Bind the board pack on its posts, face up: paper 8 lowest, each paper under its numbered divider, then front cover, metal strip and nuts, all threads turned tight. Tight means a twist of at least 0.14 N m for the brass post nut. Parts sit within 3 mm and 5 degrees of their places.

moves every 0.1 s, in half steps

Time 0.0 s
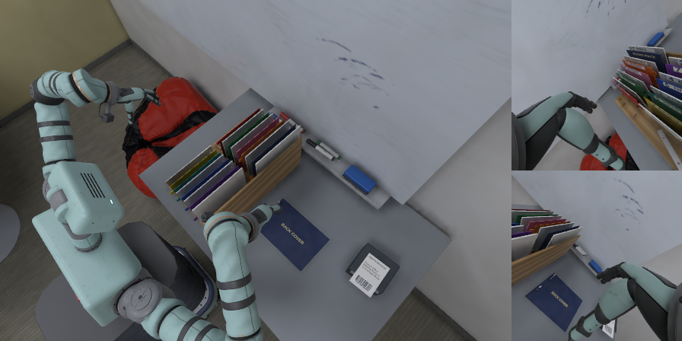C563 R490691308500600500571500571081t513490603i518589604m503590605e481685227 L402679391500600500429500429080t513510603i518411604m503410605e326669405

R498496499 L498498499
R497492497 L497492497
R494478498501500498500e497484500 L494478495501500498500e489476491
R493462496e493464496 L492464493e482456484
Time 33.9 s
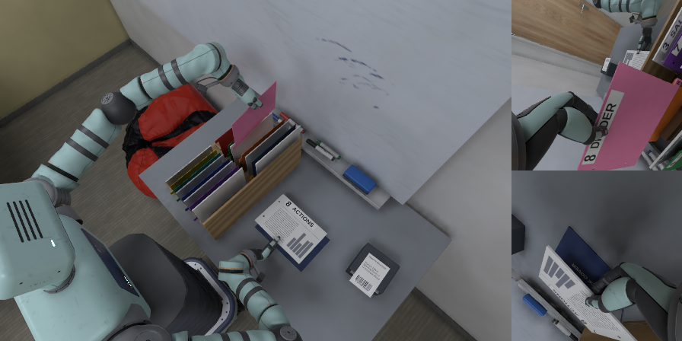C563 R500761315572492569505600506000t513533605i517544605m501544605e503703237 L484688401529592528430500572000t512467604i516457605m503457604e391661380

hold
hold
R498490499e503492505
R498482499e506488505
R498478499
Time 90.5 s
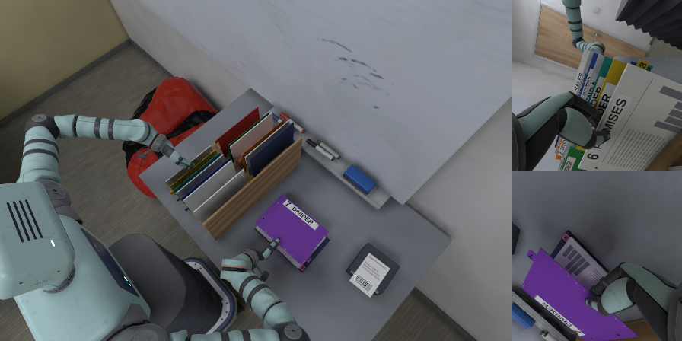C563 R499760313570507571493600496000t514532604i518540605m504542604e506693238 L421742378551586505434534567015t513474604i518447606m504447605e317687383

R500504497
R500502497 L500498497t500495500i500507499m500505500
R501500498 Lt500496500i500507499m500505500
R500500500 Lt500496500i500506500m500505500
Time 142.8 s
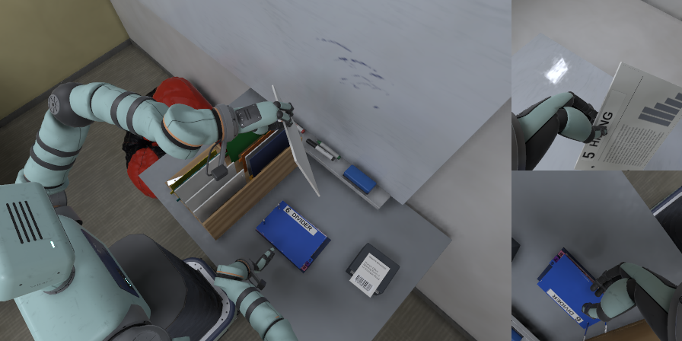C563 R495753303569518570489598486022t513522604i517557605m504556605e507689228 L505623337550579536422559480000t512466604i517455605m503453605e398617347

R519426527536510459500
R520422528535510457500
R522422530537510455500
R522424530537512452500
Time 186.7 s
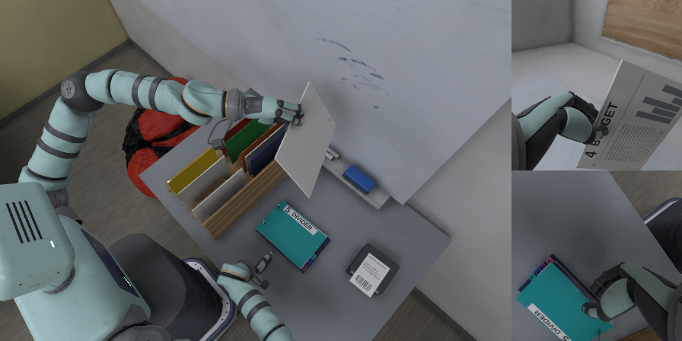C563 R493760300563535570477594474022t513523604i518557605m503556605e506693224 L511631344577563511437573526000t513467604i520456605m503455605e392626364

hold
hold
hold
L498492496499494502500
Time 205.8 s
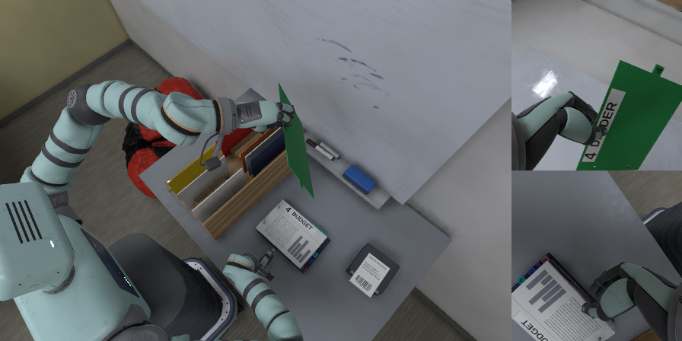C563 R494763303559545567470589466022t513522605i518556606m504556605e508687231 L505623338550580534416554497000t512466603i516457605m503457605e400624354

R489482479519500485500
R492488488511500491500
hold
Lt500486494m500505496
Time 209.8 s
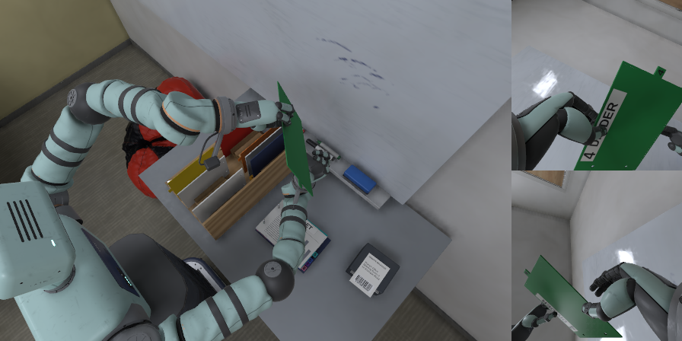C563 R520660337461408503592462510022t513522605i518556606m504557605e498683271 L505624338550580534416554497000t512466603i516457605m503456604e400624354

R482458500t500504500i500495500m500497500
R486468498t500506500i500493500m500495500
R490478499t500506500i500493500m500495500
R494488500t500505500i500493499m500495500
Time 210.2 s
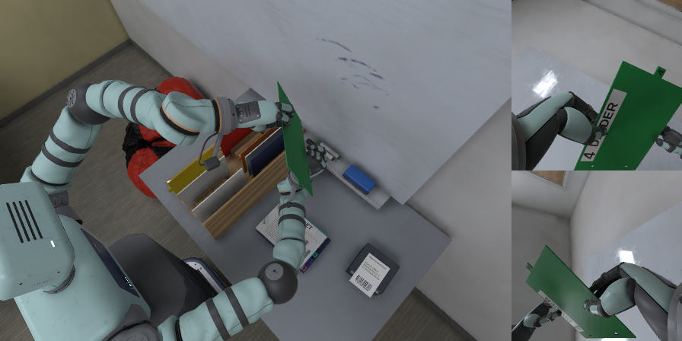C563 R517653337462408503592462510011t513528605i518550606m504552605e499678270 L505624338550579534416554497000t512466603i516457605m503456604e400624354

Rt500505500i500493499m500495500
Rt500505500i500494500m500495500
Rt500505500i500495500m500495500
Rt500505500m500495500
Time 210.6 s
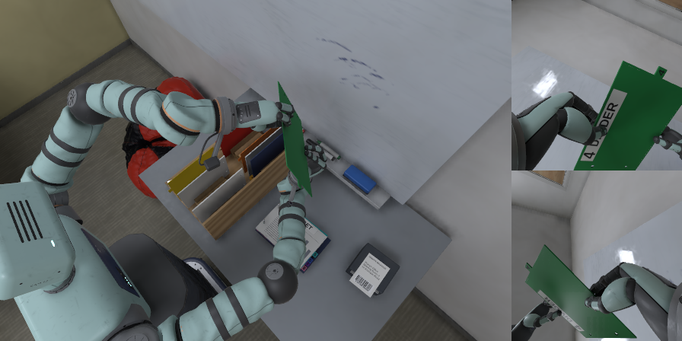C563 R517653337462408503592462510000t513532605i518544606m504546606e499677270 L505624338550580534416554497000t512466603i516457605m503456604e400624354

Rt500502499i499497499m500499500
Rt501513495i498490496m500497498
Rt503524488i498483492m500494496
Rt504531482i498478488m500491494
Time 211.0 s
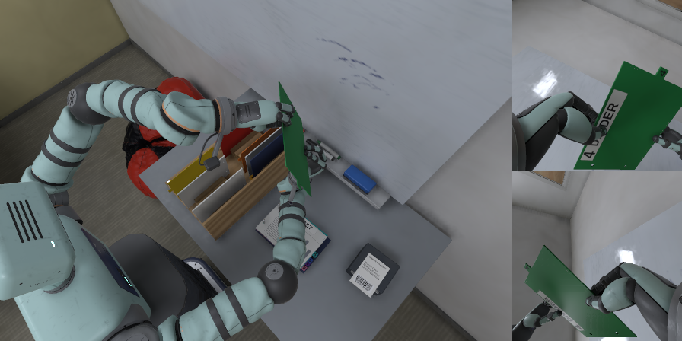C563 R517653337462408503592462510000t513534604i517543606m503544605e499677270 L505624338550580534416554497000t512466603i516457605m503456604e400625354

Rt504529483
Rt504529484i498477488m501491495 Lt500489496i500507497m500504498
Ri498478488m502492496 Lt500496499i500502499m500501499
Lt500501500i500499500m500499500
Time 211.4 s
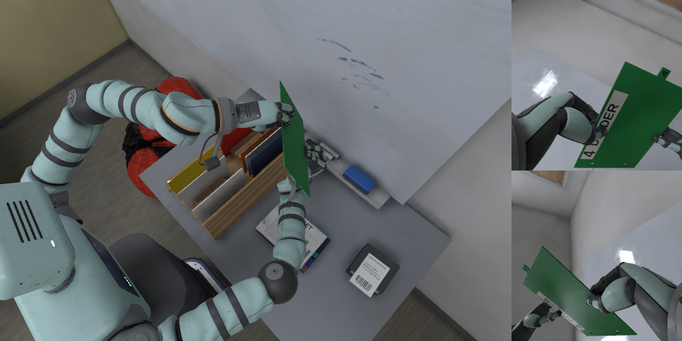C563 R517653337462408503592462510000t512534604i518542605m503544604e499677270 L505624338550579534416554497000t512467604i516457605m503455604e400625354

Lt500501500i500498500m500499500
Lt500501500i500498500m500498500
Lt500502500i500497500m500498500
Lt500505500i500494500m500494500
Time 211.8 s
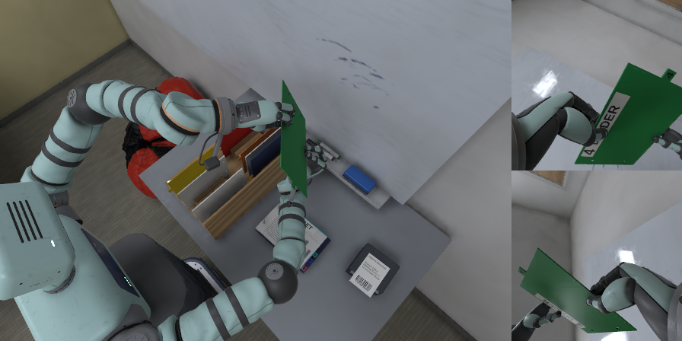C563 R517653337462408503592462510000t512534604i518542605m504544604e499677270 L505624338550579534416554497003t511469604i516454605m503453605e400624354

Lt501506500i501494500
Li501495500m500495500
Li501497501m500497501
L494496498i501498501
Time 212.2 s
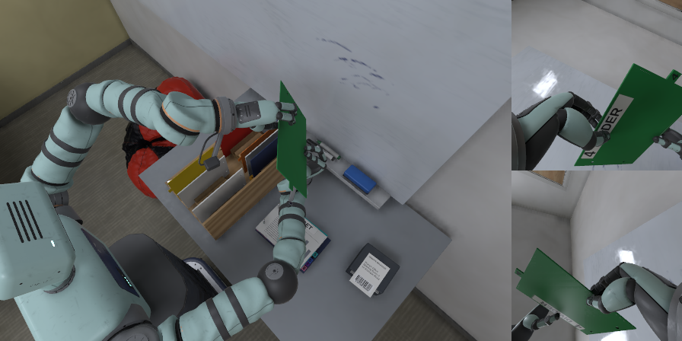C563 R517653337462408503592462510000t512534604i518542605m504544605e499677270 L505623338550579534416554497015t512475604i517448605m503447605e400624354

L487484494
R494498498 L476472487
R490512494499496510500 L462476486500504500500e476484509
R486530488496492523500 L448494489500510503500
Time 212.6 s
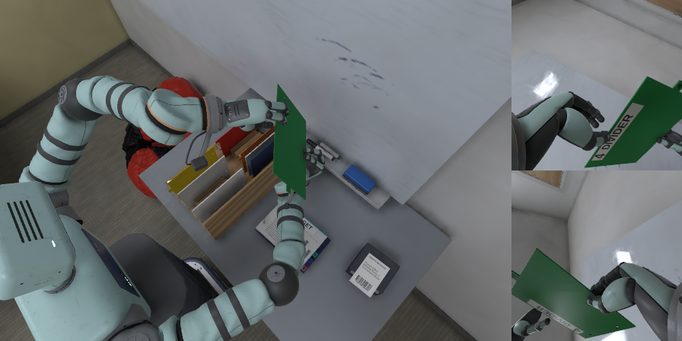C563 R517656336467406503594468512000t512534604i518542605m504545605e500678269 L499620335551579533416554499016t512475604i518447605m503447606e397622355

R482552484495488536500 L438538501503520505500t500499501
R477570480495486546500e507538474 L433584513503528508500
R475578480491484550500 L430606519502530510500
R474578478489482552500 L432614520505532510500
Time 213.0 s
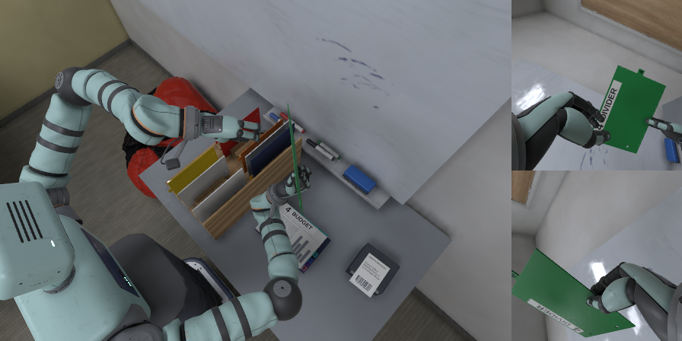C563 R513672332502400508597504524000t512534604i518542605m504545605e502686262 L485639338553581525415550517015t512474605i518447605m503447606e385629371

R476578473489482552500 L433614516505532510500
R476576473486484549500t506529484m500490495 L434614514505532510500
R477576472483484549500 L434616514505530510500
R478578473483484549500e502526464 L436618516505530510500
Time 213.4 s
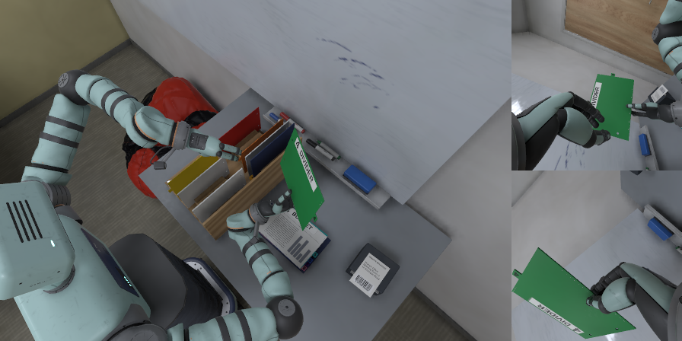C563 R510690327538410522584544533000t512534604i518542605m502544605e503696253 L471664341553583516419544539015t512474605i518447605m503447606e371645385

R478580473480484547500 L437618517506530508500
R480580474478482547500 L437618517508530507500e436558524
R480580474476482548500 L440620514508530507500
R481578473475484547500 L443616514505528507500
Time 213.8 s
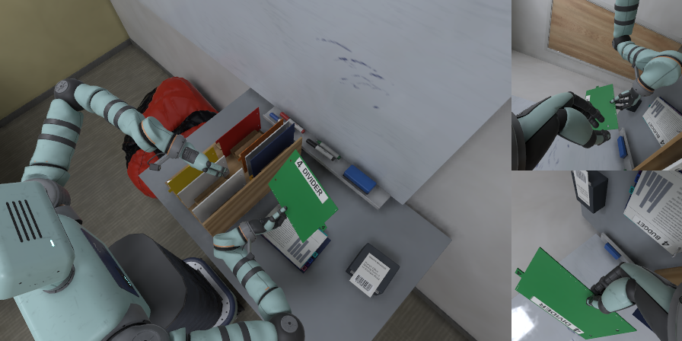C563 R506710322563435543557576532000t512534604i518542605m502544605e503699244 L458691345552585509428538559015t512474605i518447605m503447606e357658391

R483580471472484544500 L451608510505524507500
R484580473470484543500e511478470 L462594507505518504500
R484582473470484543500e513468476 L479566503503510503500
R486582474467482543500 L492540501
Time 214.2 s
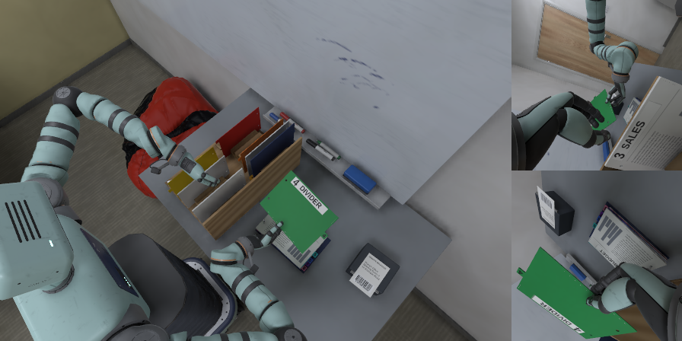C563 R502730317572471563524596517000t512534604i518542605m502544605e505696236 L451709347551586505435535567015t512474605i518447605m503447606e350667392

R487582475466482539500 L497518497
R487580475468484536500 L500502497
R489570482476490527500
R495560490484494515500
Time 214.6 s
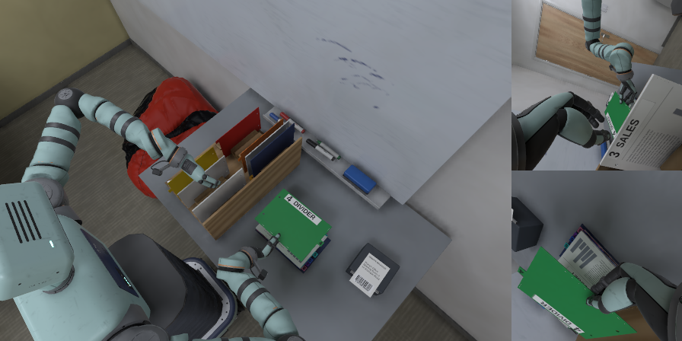C563 R500749313569501572500600498000t512534604i518542605m502544605e507691233 L451711346551586506434534567015t512474605i518447605m503447606e350668392

R495544496491496508500
R498528499
R498512499
L497498497
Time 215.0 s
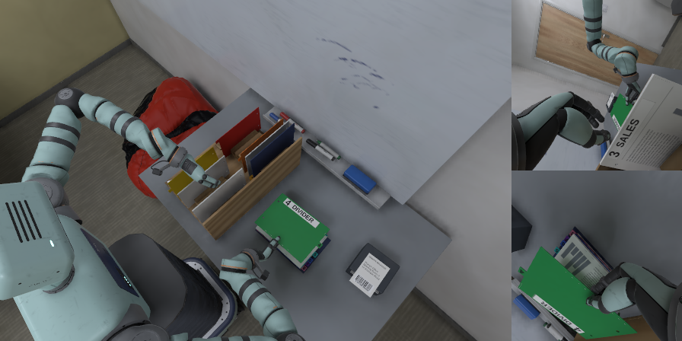C563 R500755313568505573498600495000t512534604i518542605m502544605e506694234 L451711347551586506434534567015t512474605i518447605m503447606e350668392

hold
hold
R498498499
hold
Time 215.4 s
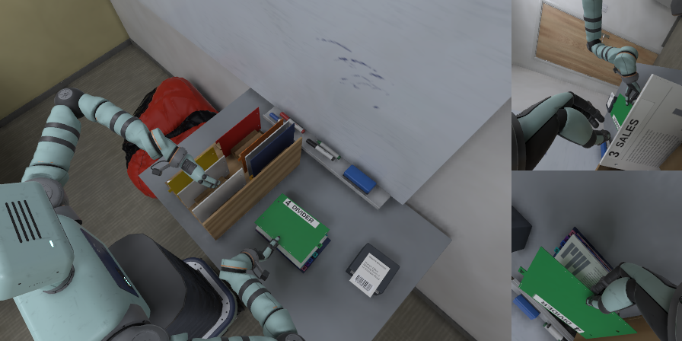C563 R500755313568505573498600495000t512534604i518542605m502544605e506694234 L451711347551586506434534567015t512474605i518447605m503447606e350668392

L500498497
L503498497
hold
hold
hold
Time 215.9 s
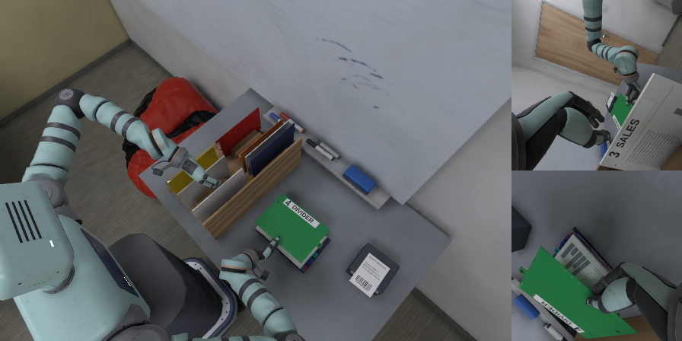C563 R500755313568505573498600495000t512534604i518542605m502544605e506694234 L452711346551586506434534567015t512474605i518447605m503447606e351668392

R500500497502500501500 L498510496
R500504497503500503500 L501524493
R501508498503500503500 L504532493
R503512497502498504500 L504534493
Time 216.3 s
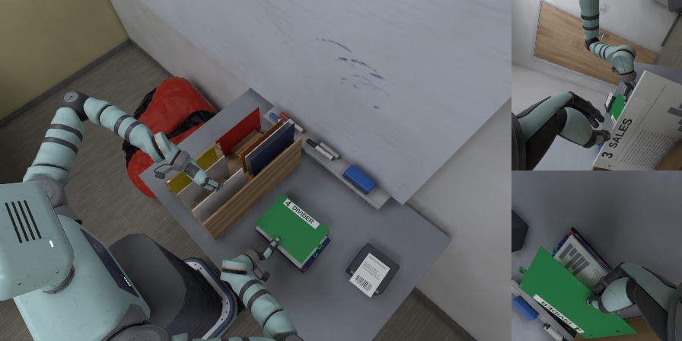C563 R500756313568505573496600497000t512534604i518542605m502544605e506694233 L452716346551586506434534567015t512474605i518447605m503447606e352673392

R501510496502498504500 L504530493
R500506497503500503500 L502524494
R500506497 L500520494
R498508499t504530484 L498516496t500496500i500503500m500503500
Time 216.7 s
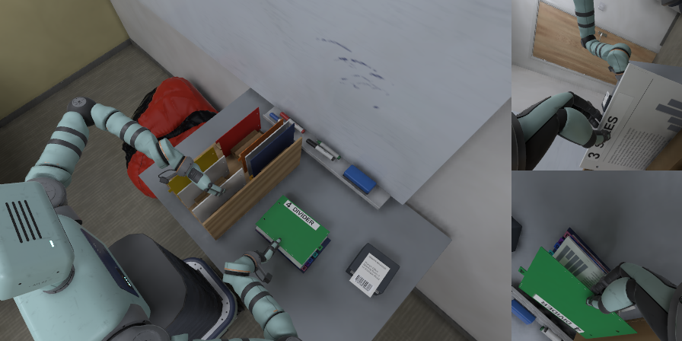C563 R501759312567506574494600498000t512534604i518542605m502544605e506695232 L453722345551586506434534567015t512474605i518447605m503447606e353679392

R498506499 Lt500494500i500505500m500506500
L498500499t500494500i500506500
R498500499 Lt500494500i500506500m500506500
Lt500494500i500506500m500506500
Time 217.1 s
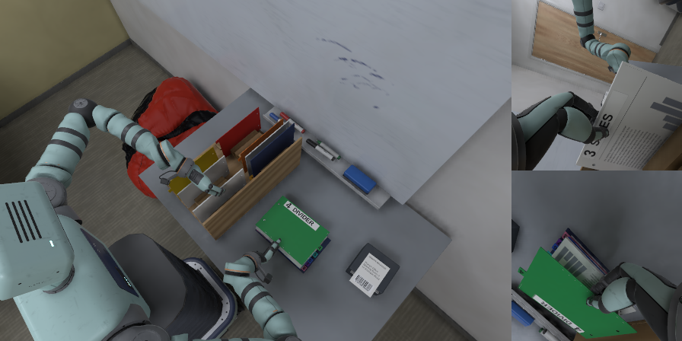C563 R501760312567506574494600498000t512534604i518542605m502544605e506696232 L453723345551586506434534567004t512469605i518453606m503452606e353680391

R497500500 Lt500497499i500503500m501502499
Lt501491496i499504497m501503497
R497500497 Lt502484493i499508495m501505496
R498500496 L500494497t503481492i499510495m500507497
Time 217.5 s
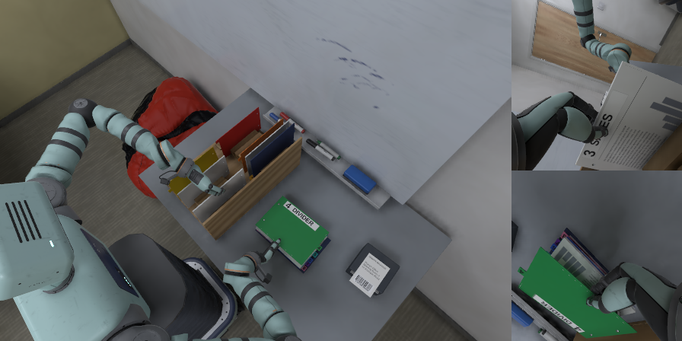C563 R500761312567506574494600498000t512534604i518542605m502544605e505696232 L453724345551586506434534567001t512468605i517455605m504453605e353680391

R500498497 L500482497506500505500m500507497
R501498498 L501464496515500513500
R503500500 L502440494521500521500
R502500501 L502418491527500527500
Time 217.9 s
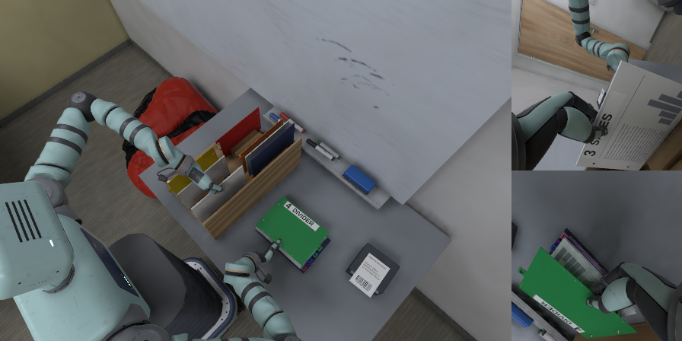C563 R501762312567506574494600498000t512534604i518542605m502544605e505697232 L454716345542589514432521570000t512466604i517455605m503453605e358670392

R498500499 L502402491526500525500
L501390496518500519500
R497498497 L498386496511500509500
L497390497505500504500
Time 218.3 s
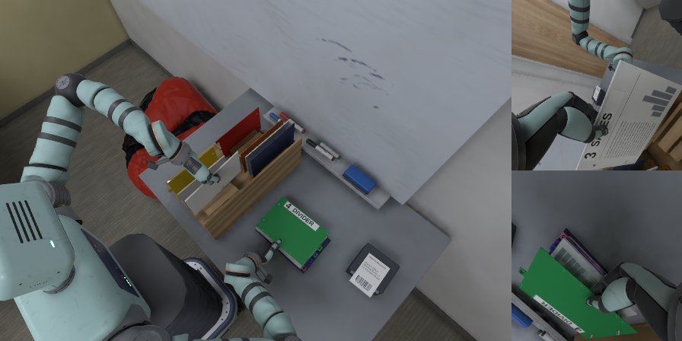C563 R501762312567506574494600498000t512534604i518542605m502544605e505697232 L454694344530591528430501572000t513466604i517455605m503455605e364649388

L496410499
L498438499
L500466500
L498488499
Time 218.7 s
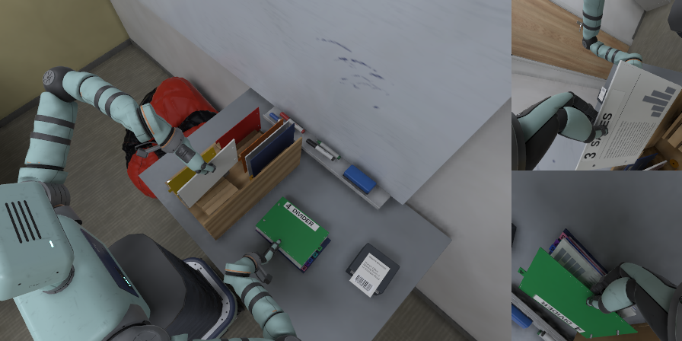C563 R501762312567506574494600498000t512534604i518542605m502544605e505697232 L454680344529591528430500572000t513466604i517455605m503455605e363642385

hold
hold
hold
Lt501483493m501504498
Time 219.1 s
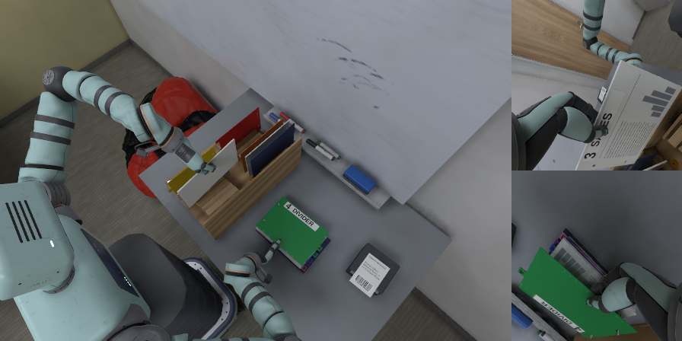C563 R501762312567506574494600498000t512534604i518542605m502544605e505697232 L454680344529592528430500572000t513466604i517455605m503455605e363642385

R498498499498500499500 L507486498497496497500
R498500499496500499500 L521466497494488495500
R497500500494500498500 L538442496488480489500
L556420491482470484500
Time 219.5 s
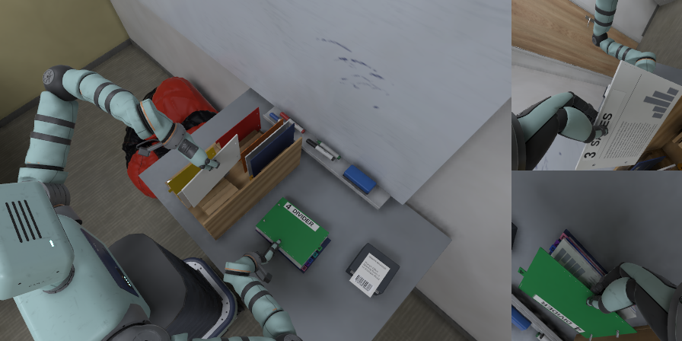C563 R501763312567507573495600495000t512534604i518542605m502544605e505697233 L459673344530592526424507565000t513466604i517455605m504454605e365639384

R497498500498500499500 L567406490480464480500e539458470
R497498497498500499500 L573402489481460476500e540452463
R496496499494500495500 L574404488483460474500
R493494502485498487500e498500527 L574406488484460473500
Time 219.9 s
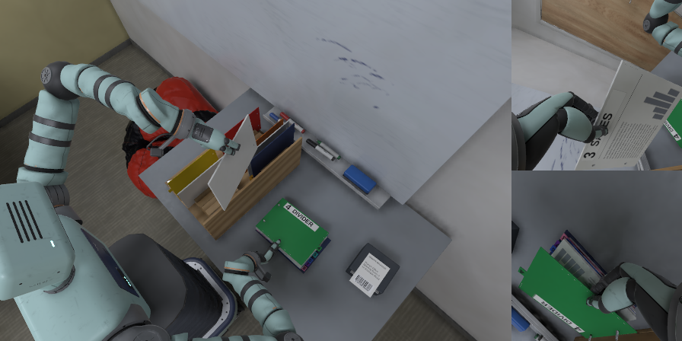C563 R500763312568508573497600492000t512534604i518542605m502544605e505698234 L475653342538590522412527539000t513466604i517455605m504454605e374629376

R493496505476500495500 L576410489485458471500
R496502505468502515500 L574414488488458468500
R496504505465504528500 L574418488489458467500
R497500503464506532500 L573422489492458467500
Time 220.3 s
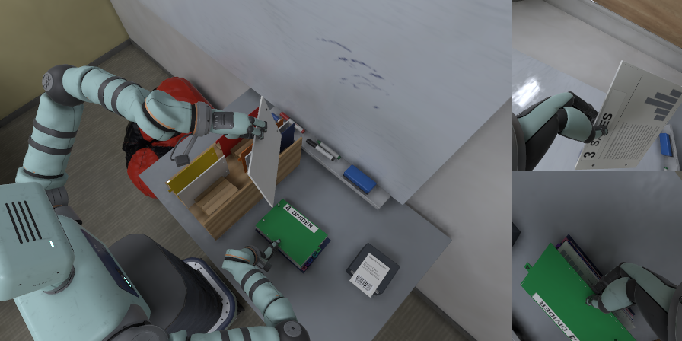C563 R500764313567528569490595471000t513535604i518543606m502543604e506692241 L493634339548583527413549506000t513466604i517455605m504454605e386621364

R499498504464506535500t503529483i497476487m502492495 L563434492494462471500
R499498504470506535500 L546450493498472477500
R499498504475506531500t501516494i499487495m501496498 L528470495500482484500
R500496506480504525500t500501500i500499500m499500500 L510484498
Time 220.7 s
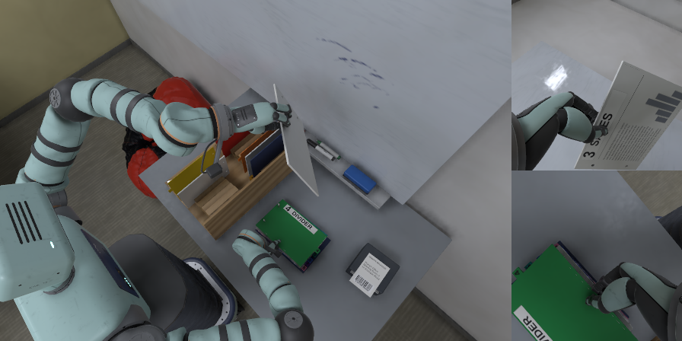C563 R500766313559558557467581452000t513534604i520544606m502543604e507684246 L505624338554576536423562486000t513466604i517455605m504454605e396618351

R502494504489502522500t499500500i499500500m499501500 L499494502
R497496500496500523500t499501499i496501500m500502500
R494496495500500518500t499500499i498501499m500502499
R489498488502500507500t499499499i499500499m500502499
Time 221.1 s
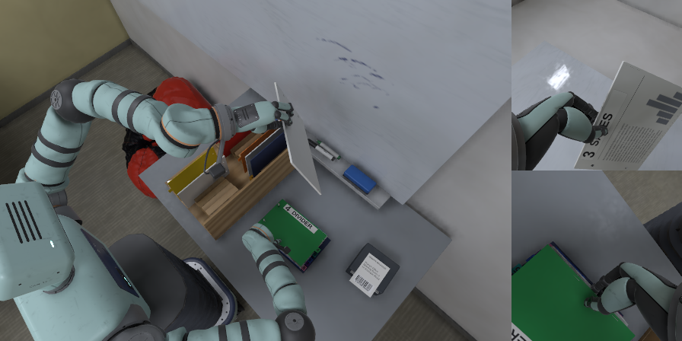C563 R499765312549569554454573449004t514530605i518547607m502545605e508682244 L505623338555575536423563486000t513466604i517455605m504454605e397618351

R482500481505500497500t499495499i500508499m500507500
R474500475509500492500t499495499i500510498m501506501
R476496473513500488500t500497500i500509499
R484490476516500485500t500494500i500506499m501506500
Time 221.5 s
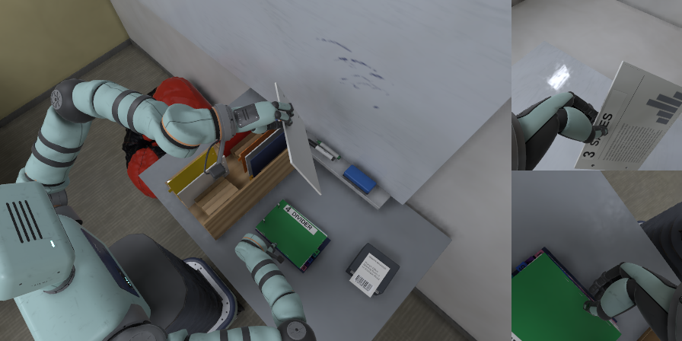C563 R496766308552564557457577453014t513526604i518553605m502551605e508684239 L505623338555575536423563486000t513466604i517455605m504454605e397618351

R489484477519500482500t500496500m501505500
R488482471523500477500
R485480471525500477500
R487482475523500480500
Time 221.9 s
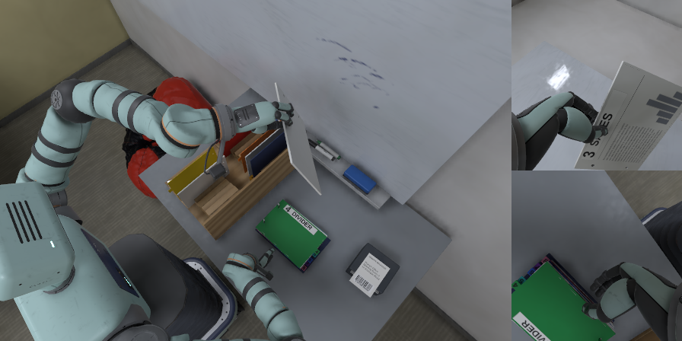C563 R494762303560546566470589466022t513522604i518557605m503556605e508687231 L505623338555575536423563486000t513466604i517455605m504454605e397618351

R492488485515500486500
R495492493
R497496500501500498500
hold
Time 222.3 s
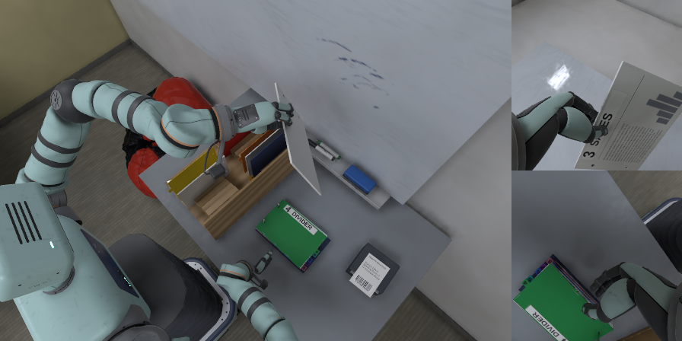C563 R493760300563534570477594474022t513522604i518557605m503556605e507689228 L505623338555575536423563486000t513466604i517455605m504454605e397618351

hold
hold
hold
L493496499
hold
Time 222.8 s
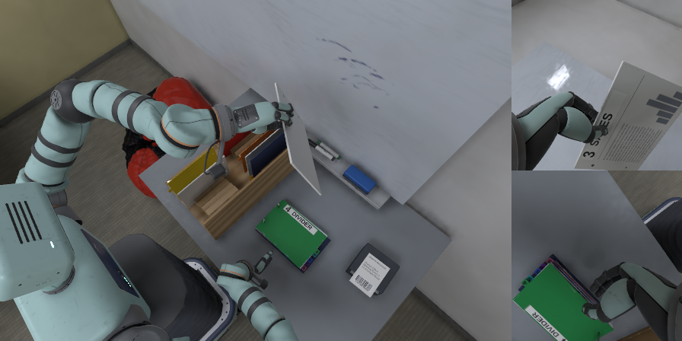C563 R493760300563534569477594474022t513522604i518557605m503556605e507689228 L505623338555575536423563486000t513466604i517455605m504454605e396618351

hold
hold
R502482504508502491500
R506466511516506482500
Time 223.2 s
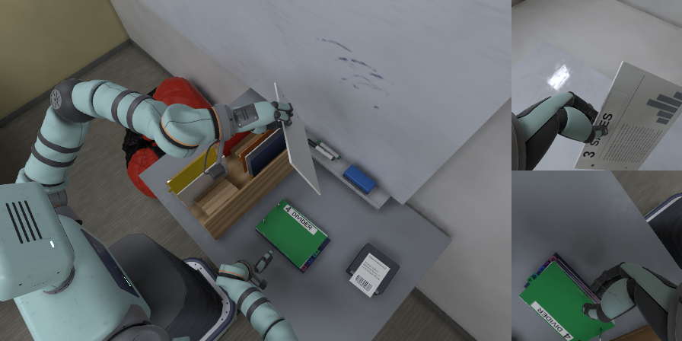C563 R494758301565529570481596478022t513522604i518557605m503556605e507689228 L505623338555575536423563486000t513466604i517455605m504454605e396618351

R513450519525508474500
R517436526533510465500
R520428528536512459500
R520426528535514457500
